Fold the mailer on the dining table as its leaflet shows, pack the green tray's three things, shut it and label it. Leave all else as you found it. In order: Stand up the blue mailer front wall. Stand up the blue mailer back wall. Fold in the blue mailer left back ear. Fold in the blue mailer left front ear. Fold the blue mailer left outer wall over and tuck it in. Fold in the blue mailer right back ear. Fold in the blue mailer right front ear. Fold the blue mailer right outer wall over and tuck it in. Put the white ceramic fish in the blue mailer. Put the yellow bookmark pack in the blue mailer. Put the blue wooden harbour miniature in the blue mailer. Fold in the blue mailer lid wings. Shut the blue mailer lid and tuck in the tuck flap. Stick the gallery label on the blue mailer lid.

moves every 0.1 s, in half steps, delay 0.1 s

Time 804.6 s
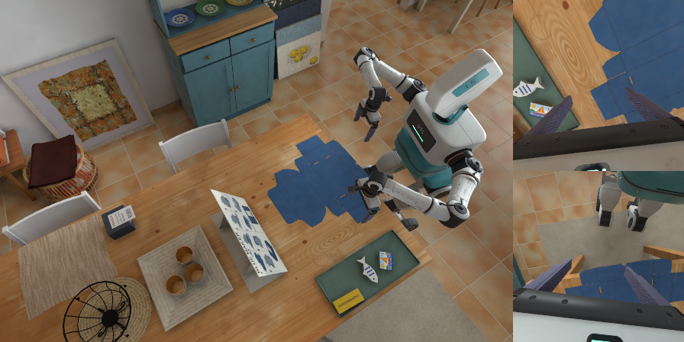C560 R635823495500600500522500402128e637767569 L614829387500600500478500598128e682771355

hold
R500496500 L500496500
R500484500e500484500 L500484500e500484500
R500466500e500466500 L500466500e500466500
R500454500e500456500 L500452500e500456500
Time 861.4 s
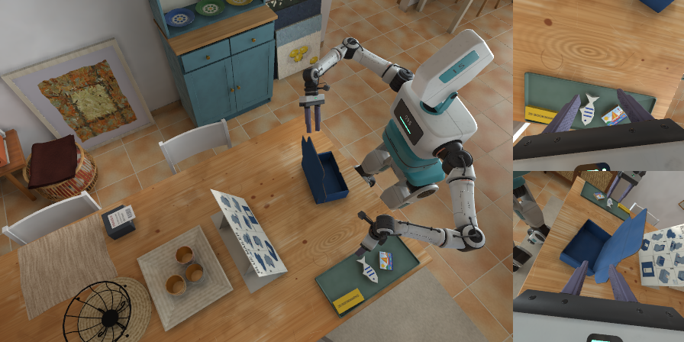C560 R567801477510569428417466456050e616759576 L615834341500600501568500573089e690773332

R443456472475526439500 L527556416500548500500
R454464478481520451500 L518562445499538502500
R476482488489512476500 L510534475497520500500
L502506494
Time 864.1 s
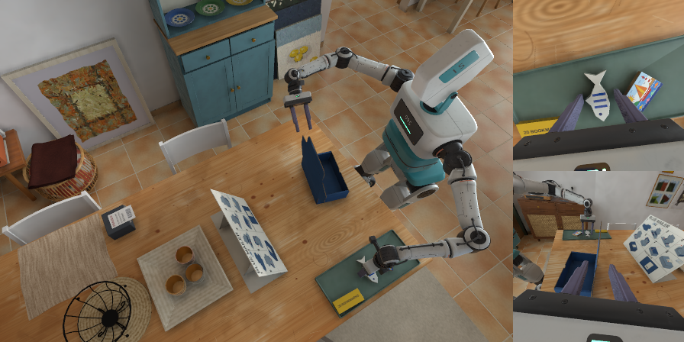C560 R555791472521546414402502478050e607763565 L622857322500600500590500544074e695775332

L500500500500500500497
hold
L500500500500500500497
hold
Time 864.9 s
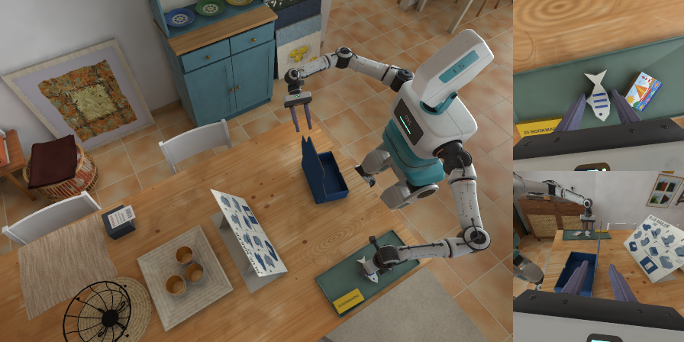C560 R555791472521546414402502478050e607763565 L622857322500600500590500544062e695775332

L500500500500500500497
hold
L500500500500500500497
hold
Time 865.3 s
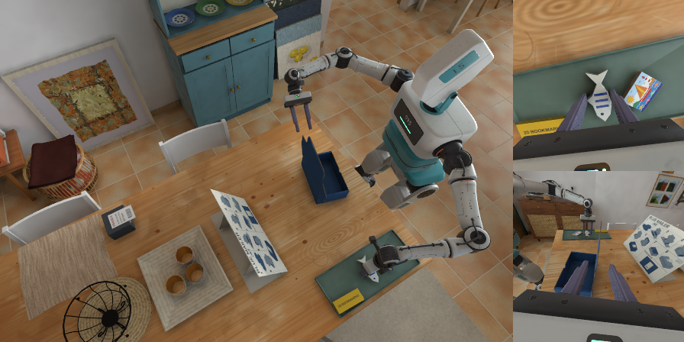C560 R555791472521546414402502478050e607763565 L622857322500600500590500544056e695775332

L500500500500500500497
hold
L500500500500500500497
L500500500500500500497
L500500500500500500497
L500500500500500500497
L500500500500500500497
L499492502500498500497
L494450513500492500497
L488406531500480500497
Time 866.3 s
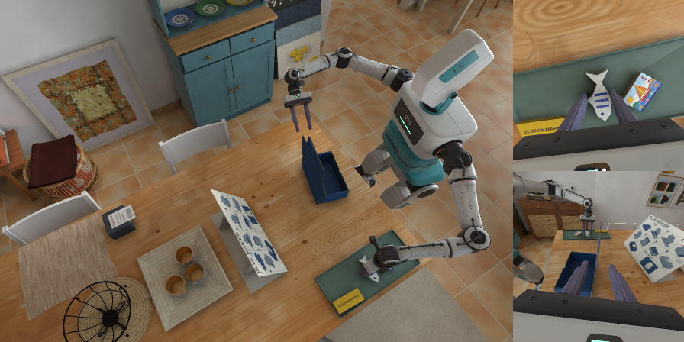C560 R555791472521546414402503478050e607763565 L621856323500600500589500545055e695775332

L478402562500462500497
L469426589500444500497
L461452605501432498500
L458468612501428498500
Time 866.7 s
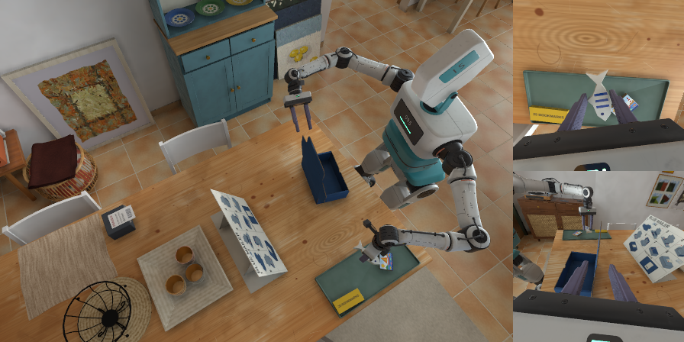C560 R555791472521546414402503478050e607763565 L616837338500600499570501571055e692773332

L457478617500426500500
L458482618502428501500e431506519
L461484618503436500500e427502523
L461486618503448500500e421504531
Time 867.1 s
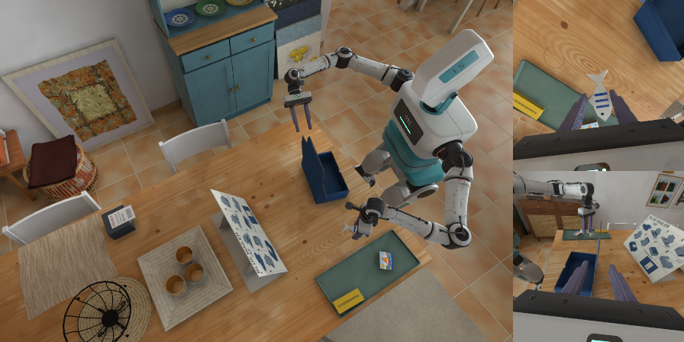C560 R555791472521546414402503478050e607763565 L607832363500600499524501597055e678775335

L463490619500462500500e417506539
L464494620500474500500e417504546
L464496620502484501500
L464498620502490501500
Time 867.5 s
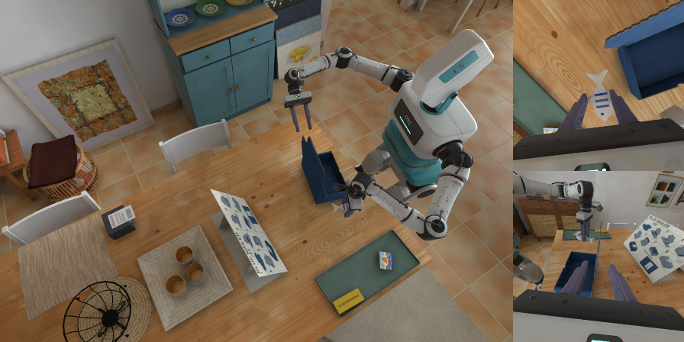C560 R555791472521546414402503478050e607763565 L599830389501600499499501600055e660775343

L466498622502490501500
L464498620502490501500
L464496620502492501500
L464498620502492501500
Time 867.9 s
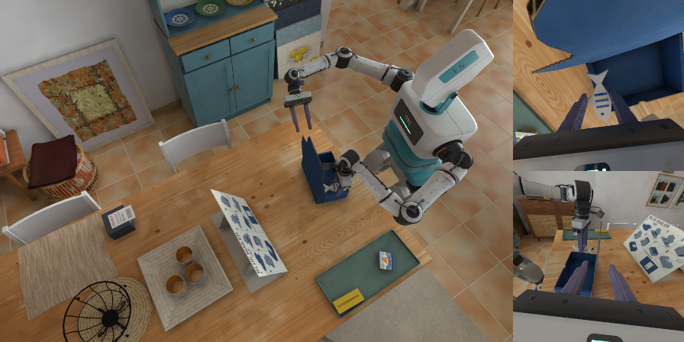C560 R555791472521546414402502478050e607763565 L592830416501600500491500600055e643777359

L466502619502490501500e442490594
L467512617502490501500
L468540603502490501500
L473568584502490501500
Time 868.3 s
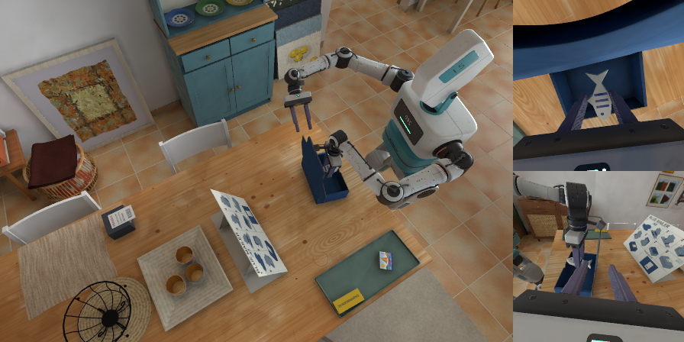C560 R555791472521546414402502478050e607763565 L584832441501600500484500599055e630776380

L482594547502490501500
L492604517500492503500
L497588500
L500560497
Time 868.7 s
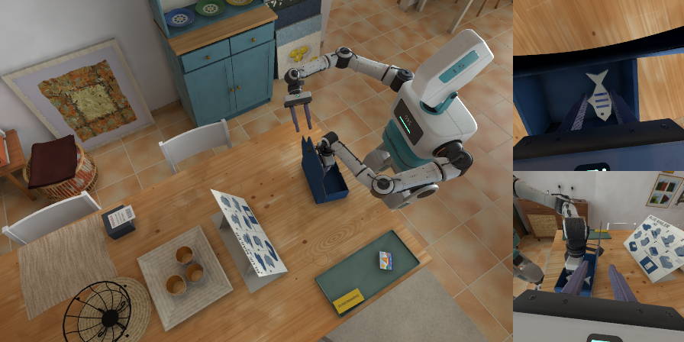C560 R555791472521546414402502478050e607763565 L581852450500600500478500597055e628785392

L500528497
L500510497500500500514
hold
hold
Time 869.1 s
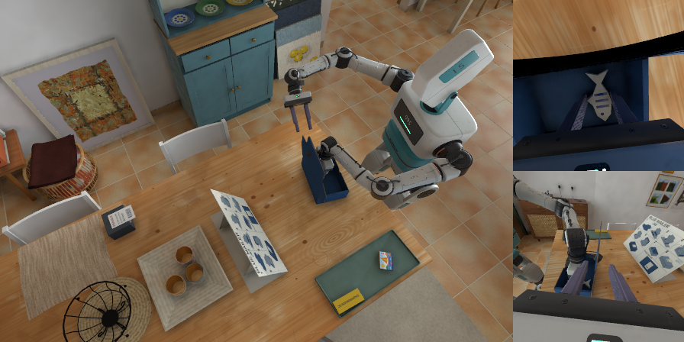C560 R555791472521546414402502478050e607763565 L581858450500600500477500597055e629789392

hold
L500490500
L500448500500494500500e493472497
L501402496500488500500e489446488
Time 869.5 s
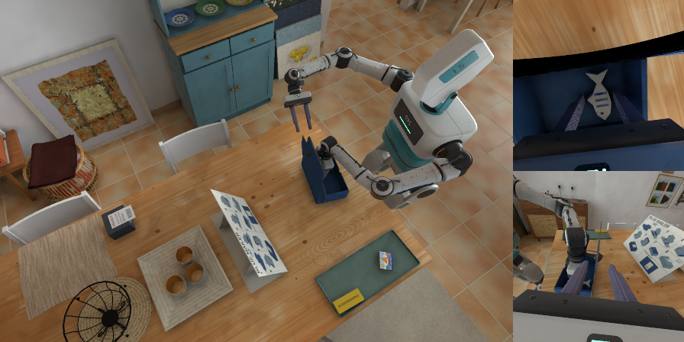C560 R555792472521546414402503478050e607763565 L581856450500600500477500597069e629788392

L505386478500482500500
L511398455501478498500
L519430423501482498500
L526464395498488499514
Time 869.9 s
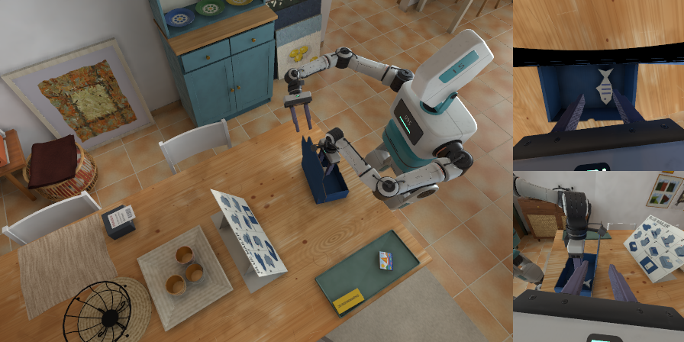C560 R555791472521546414402503478050e607763565 L583833443499600501464499593069e628778386

L530488380498492499500
L531500379500494497500
L531504379500496497500e562500411
L530506380498496499500e567498418
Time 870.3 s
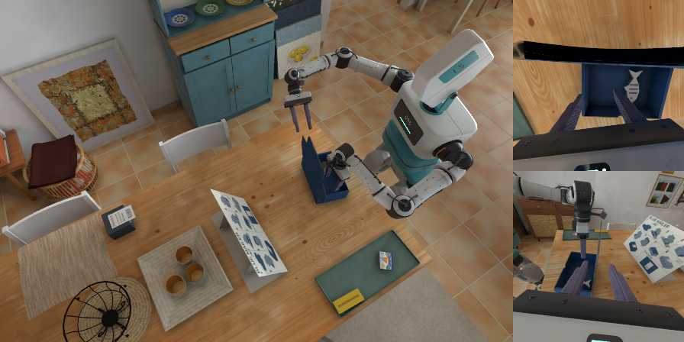C560 R555791472521546414402502478050e607763565 L589830418500600501458499591082e637778366

L529506379498496499500e572500424
L526504379498496499500e573496433
L520502377
L517502377499498502500
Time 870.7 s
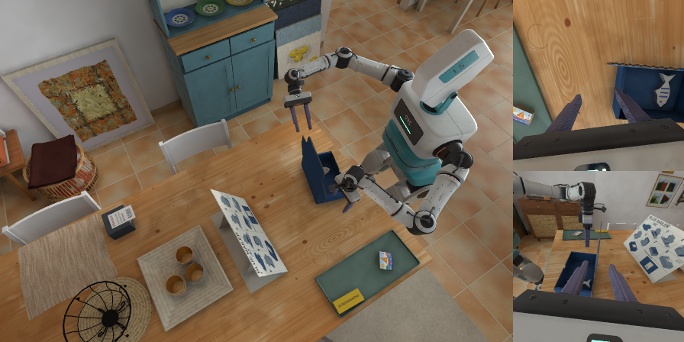C560 R555791472521546414402503478050e607763565 L595831391500600500456500590083e653777349

L513502376497498503500
L508502375
L503500376497500503500
L503500376496500505500
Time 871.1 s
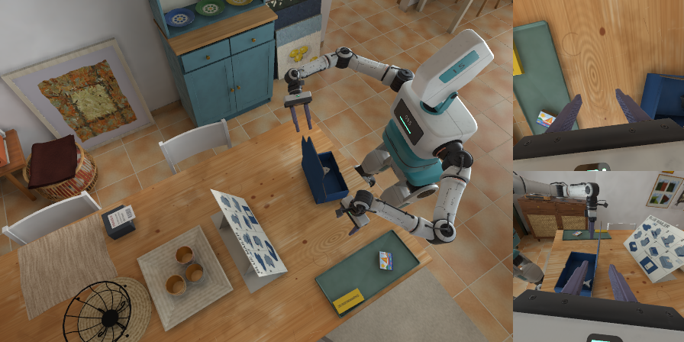C560 R555791472521546414402502478050e607763565 L597832364498600500455499589083e667776340

L504500374496500505500e537488483
L504502374496500505500e531488487
L504502374e522492492
L505500376496500505500e512496494
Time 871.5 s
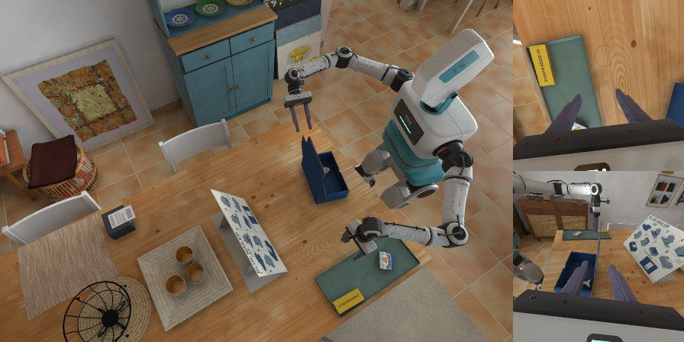C560 R555791472521546414402502478050e607763565 L598832337495600498456499590083e675774336

L504500377496500505500e504494498
L503502376495500506500e497490500
L504506374491500514500e505496497
L505516380488500521500e522504492
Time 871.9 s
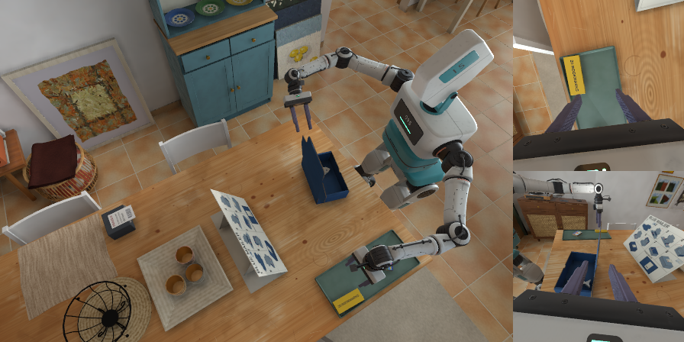C560 R555791472521546414402502478050e608763565 L599832310491599496456499590083e676773335

R500500500 L490548407483498527500
L474574443482498532500
L476554475487500523500
L489518494
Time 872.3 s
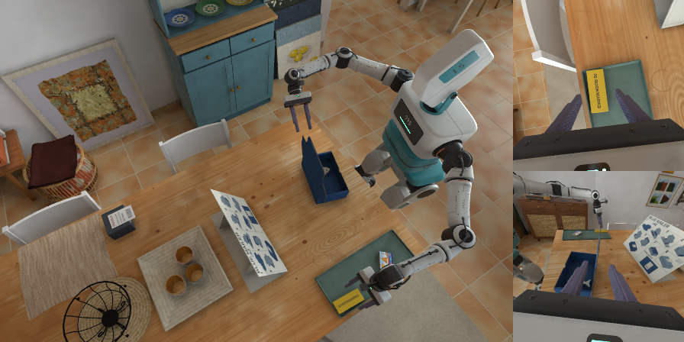C560 R555792472521546414402502478050e607763565 L597843292472595486455500589083e682776334

hold
hold
hold
hold
L494528495500500500497
